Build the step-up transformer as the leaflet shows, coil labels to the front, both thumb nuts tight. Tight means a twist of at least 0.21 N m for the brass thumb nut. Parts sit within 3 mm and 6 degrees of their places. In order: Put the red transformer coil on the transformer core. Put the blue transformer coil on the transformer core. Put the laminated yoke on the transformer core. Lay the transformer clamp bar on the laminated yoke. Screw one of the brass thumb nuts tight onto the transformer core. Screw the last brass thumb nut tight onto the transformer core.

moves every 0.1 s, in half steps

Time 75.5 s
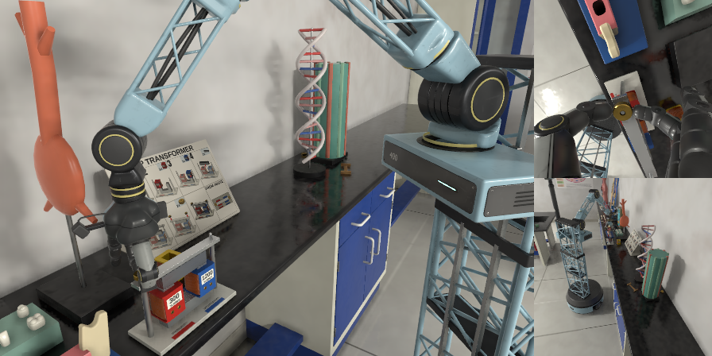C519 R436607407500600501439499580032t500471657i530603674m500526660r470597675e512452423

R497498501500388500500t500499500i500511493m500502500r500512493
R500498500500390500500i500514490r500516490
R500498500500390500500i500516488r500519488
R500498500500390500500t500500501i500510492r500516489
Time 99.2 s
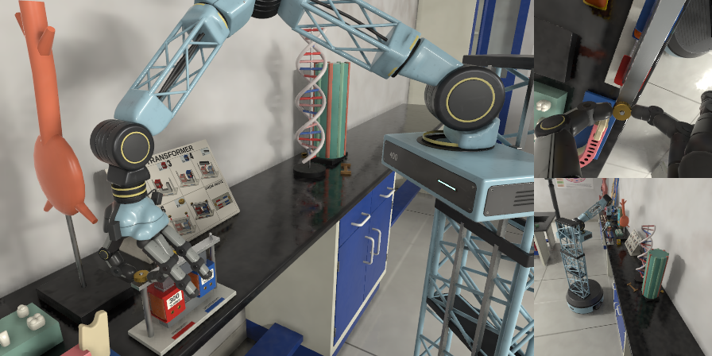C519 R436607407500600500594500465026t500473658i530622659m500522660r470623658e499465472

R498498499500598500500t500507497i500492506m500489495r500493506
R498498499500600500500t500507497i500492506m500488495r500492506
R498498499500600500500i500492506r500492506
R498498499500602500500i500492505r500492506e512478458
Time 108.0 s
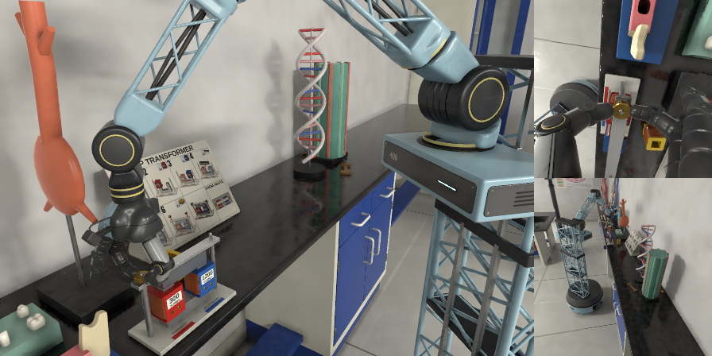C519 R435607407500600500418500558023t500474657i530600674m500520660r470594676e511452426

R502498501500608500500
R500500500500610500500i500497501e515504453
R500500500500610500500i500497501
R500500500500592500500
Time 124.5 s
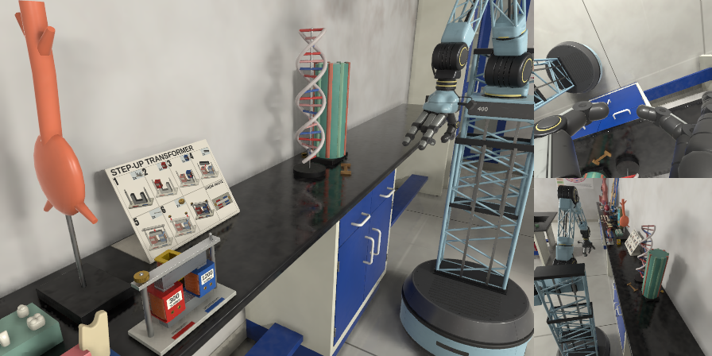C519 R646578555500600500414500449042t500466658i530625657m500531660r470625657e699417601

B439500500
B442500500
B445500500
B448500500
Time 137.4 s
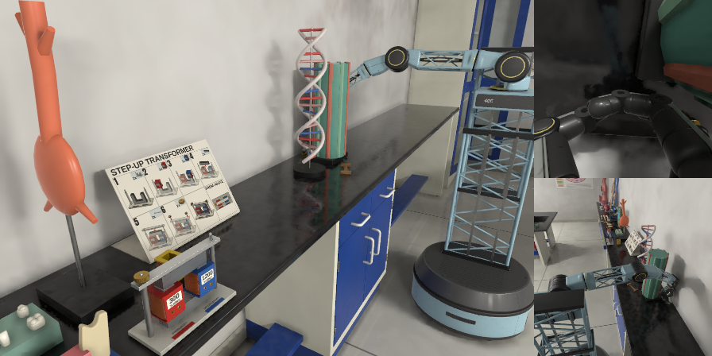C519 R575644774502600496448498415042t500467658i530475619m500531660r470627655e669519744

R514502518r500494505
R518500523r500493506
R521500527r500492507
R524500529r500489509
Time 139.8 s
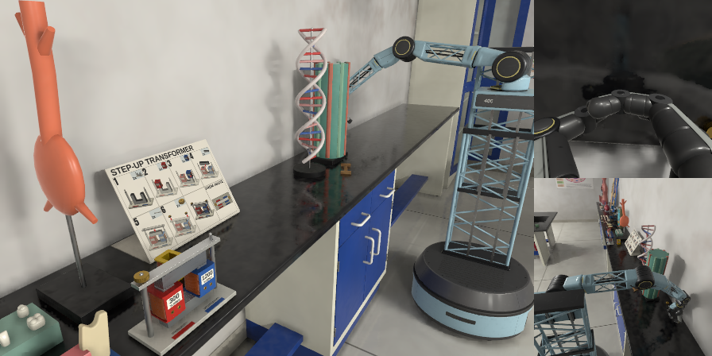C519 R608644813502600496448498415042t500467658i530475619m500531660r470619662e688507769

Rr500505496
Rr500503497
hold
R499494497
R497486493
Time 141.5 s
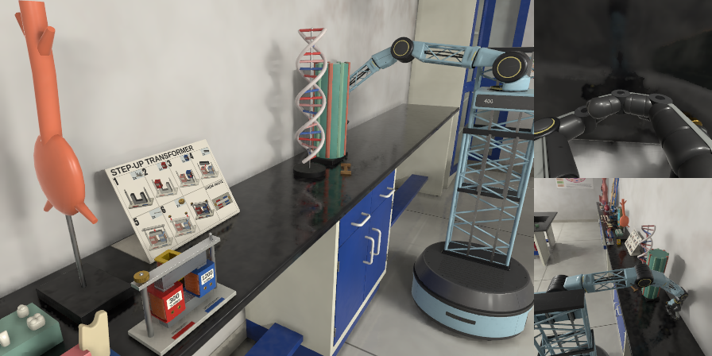C519 R602644805502600496448497415042t500467658i530475619m500531660r470626656e684508765

R536500522r500495504
R539500524r500494506
R541500525r500493506
R542502526r500494505
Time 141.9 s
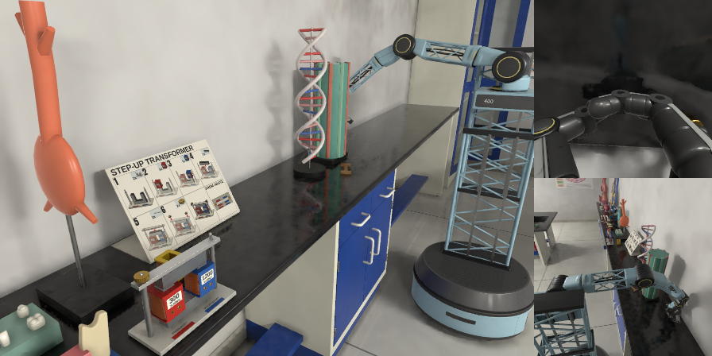C519 R609644810501600495448497415042t500467658i530475619m500531660r470625656e688504769

R541502525r500491508
R537502523r500492507
R531498519r500501500
R525498516r500504496
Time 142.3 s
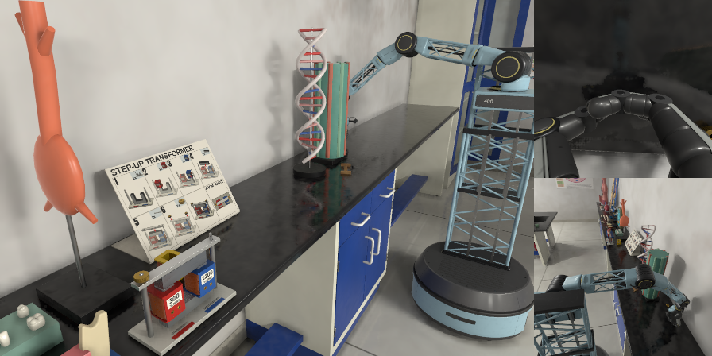C519 R617644815502600496448497415042t500467658i530475619m500531660r470618663e692501772

R516494512
R508488505r500505496
R502474501r500505496
R501460498
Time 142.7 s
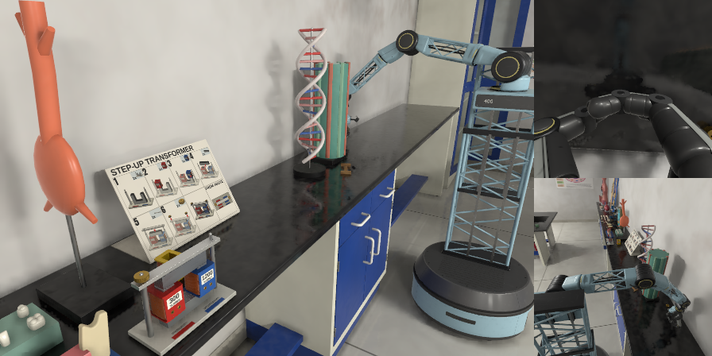C519 R619642816502600496448498415042t500467658i530475619m500531660r470620661e694498773

R500460500r500505496
R500476500
Rr500503497
Rr500503497
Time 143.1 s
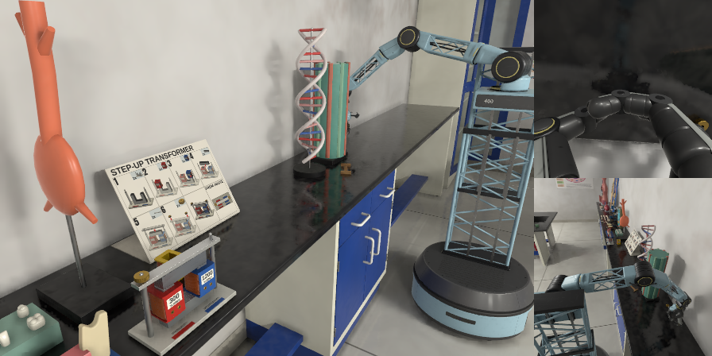C519 R619637817502600496448498415042t500467658i530475619m500531660r470623659e694495772

hold
R498496496t500500506i500537551m500495498r500501499
R490494489t500490510i500612559m500500501r500502498
R483490482t500494504i500648525m500501501
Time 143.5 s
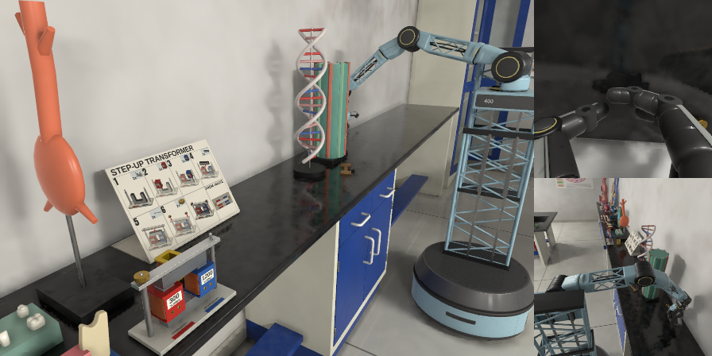C519 R618636816502600496448498415041t500464663i530507670m500529659r470622659e694494772

R477488476t500499495
R474486474500502500500t500506493m500501500
R472488473500504500500t500508500i500512491m500491496r500501499
R470488472502506501500t500493508i500504497m500500499r500503497
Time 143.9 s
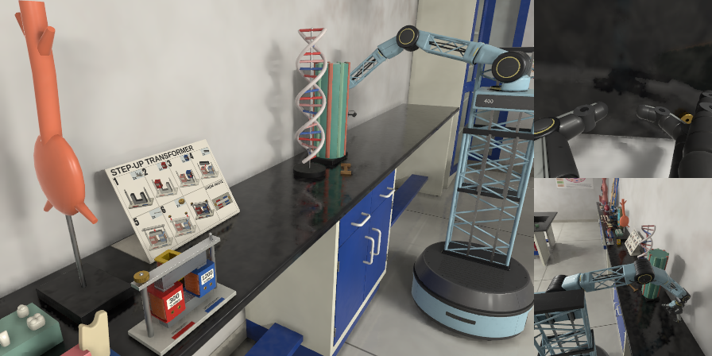C519 R613634811502600496447498415039t500467659i530623658m500529659r470622660e691493768

R472490473502510501500t500493503m500502500r500503497
R472492473502512501500t500496497m500505502
R470494472502514501500t500505494
R469494471502514501500t500506496i500499500m500492498r500502498
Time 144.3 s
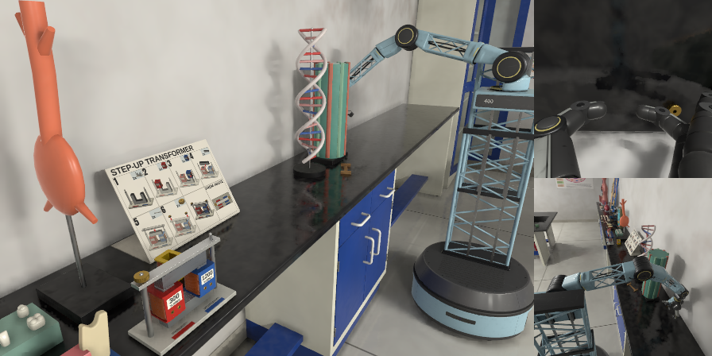C519 R607632805501600497440499420044t500463660i530623658m500531660r470621660e687493764

R470494469502514501500t500501498i500501499m500501500r500504497
R471496470503516499500t500500499i500502498m500501500
R471496470503516499500t500501499i500505496m500504501
R471496470502516501500t500501500
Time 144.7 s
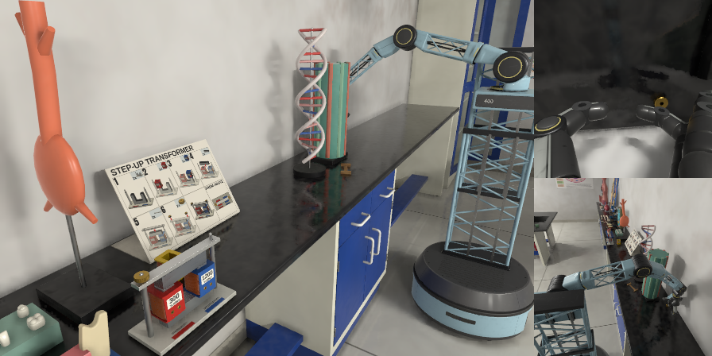C519 R601631799501600499431500427041t500466658i530622659m500530660r470624658e683493758

R473496471502516501500
R476496478502514501500i500501499
R479496480502510501500
R487496487502506501500
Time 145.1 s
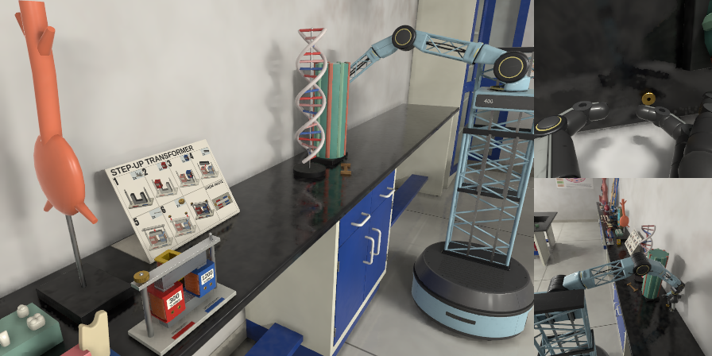C519 R596631794500600500425500434041t500466658i530625657m500531660r470625657e680493754

R494498494
hold
hold
hold
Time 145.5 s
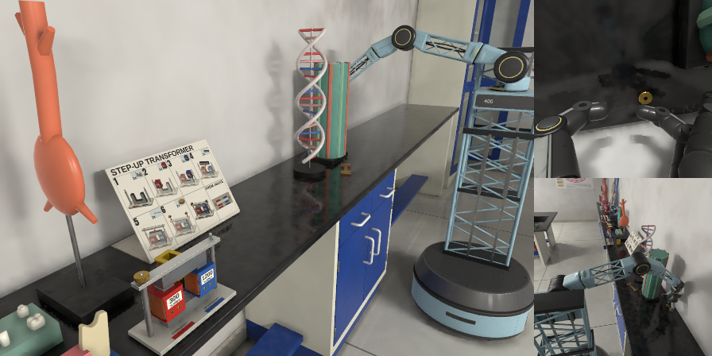C519 R595631794500600500424500435041t500466658i530625657m500531660r470625657e679493753

R491506492500498500500
R480518483500494500500
R464534471500490500500
R455542467500486500500
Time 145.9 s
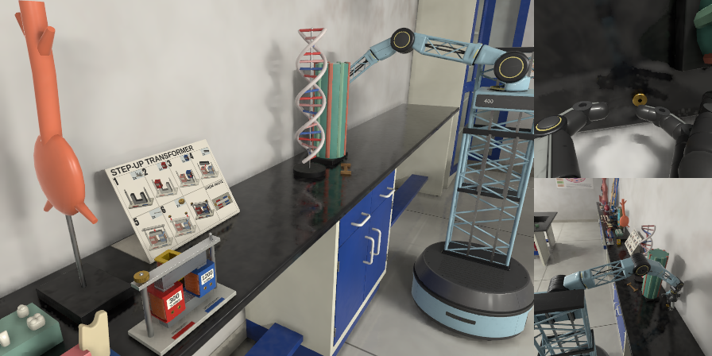C519 R591634791500600500426500432041t500466658i530625657m500531660r470625657e677498751

R461548471500488500500
R472548480502492501500
R487542490
R496532495
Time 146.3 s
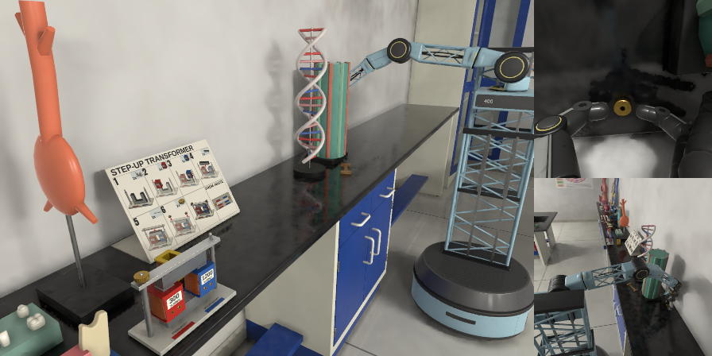C519 R585644786501600500431501428041t500466658i530625657m500531660r470625657e673509749

R500518500
hold
hold
Rm500501501
Rt500503500m500499501
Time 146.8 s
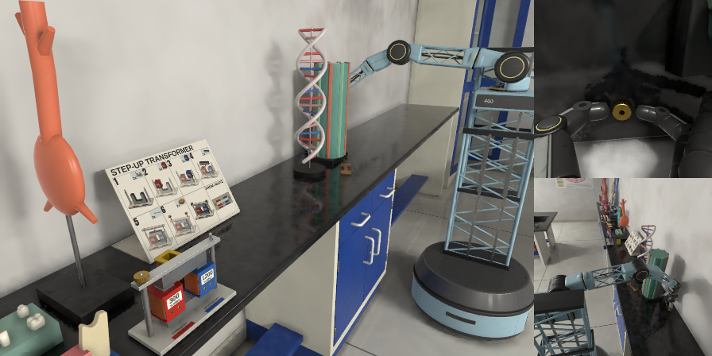C519 R585646786500600501431500428041t500466658i530625657m500530659r470625657e673511749

Rt500506500m500496501
hold
Rm500495500
Rt500503500m500495500
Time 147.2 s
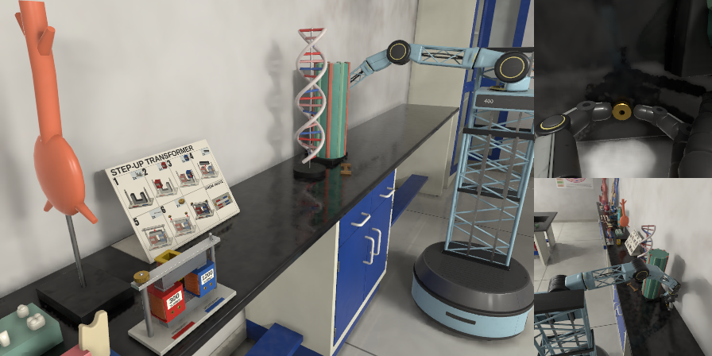C519 R585646786500600500431500428032t500471658i530625657m500526660r470625657e673511749

Rm500495500
Rt500503500m500496500
Rt500499500m500501500
Rt500500499i500499501m500498499r500499501
Rt500502499i500495504m500495498r500494505
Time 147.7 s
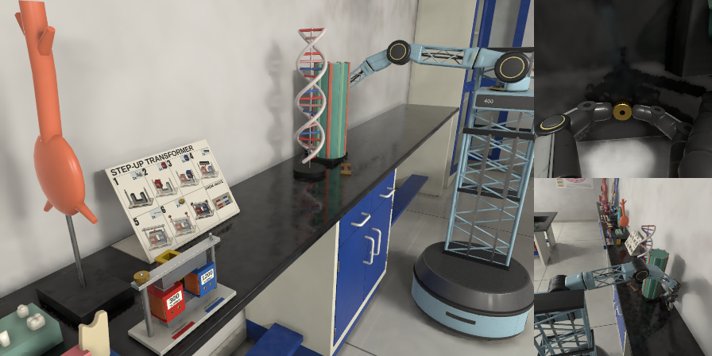C519 R585646786500600501431500428028t500472657i530625657m500524659r470624657e673511749

R503500499t500503498i500493506m500493497r500493506
R503494499t500503499i500493506r500492506
R502488501t500505499i500492506m500493498r500492506
R500480500i500492506r500492506
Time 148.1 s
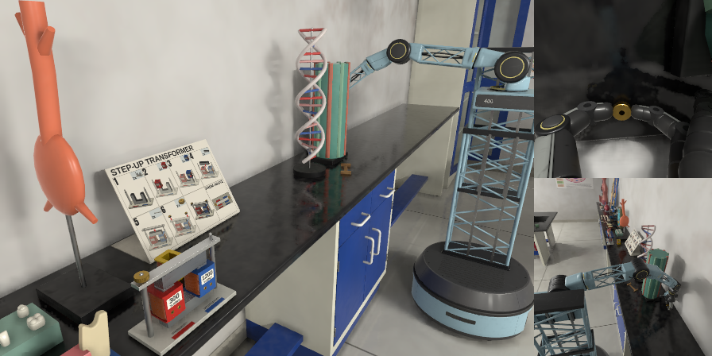C519 R585644786500600500431500428026t500473657i530616664m500522659r470615664e673510749

R500476500i500492506r500492505
R500472500i500492505m500492497r500492505
R500470500i500492505r500492505
R500468500i500492505r500492505
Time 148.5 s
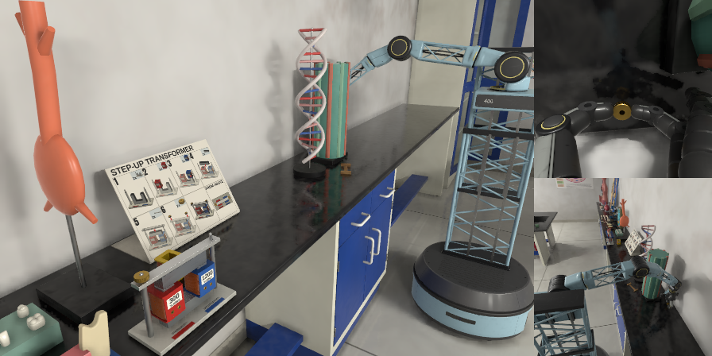C519 R585639786500600500431500428025t500473658i530606671m500522660r470606671e674506748

R500468500i500492505r500492505
R501478498i500493504r500491504
hold
R500498500r500495502
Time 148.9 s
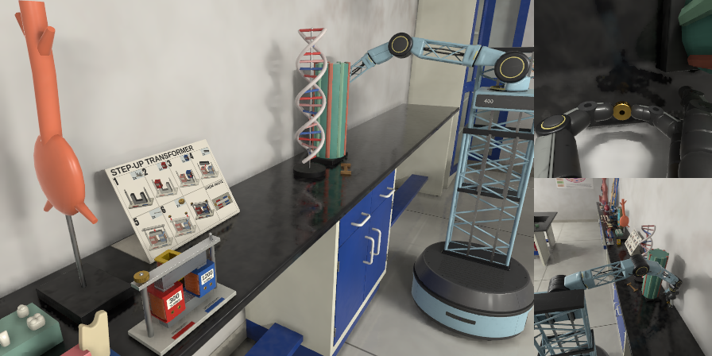C519 R585635786500600500431500428025t500473658i530599675m500522660r470596675e674502748

hold
R503498502
R514492508
R526482519e520472522
